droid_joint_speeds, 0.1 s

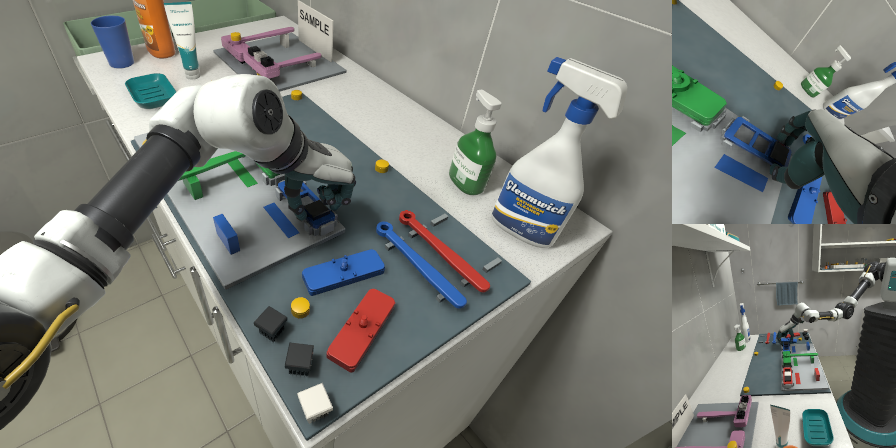R joints 42 3 58 -18 -69 34, 648 -318 56, 0 0 -100, 83 -56 -1, 37, tips 15 20 124, 24 73 125, 6 73 125, -10 40 66, -21 39 60. Torso joints 449. Base. Camera 223 -492 485, 66 22 -71, 36 -93 4

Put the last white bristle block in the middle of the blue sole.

[0.02, -0.01, 0.17, 0.02, -0.18, -0.06, 0.61, 0.000, 0.000, 0.000, 0.000, 0.000, 0.000, 0.000, 0.000, 0.000, 0.000, 0.000, 0.000, 0.000, 0.000, 0.000, 0.000, 0.000, 0.000, 0.00]
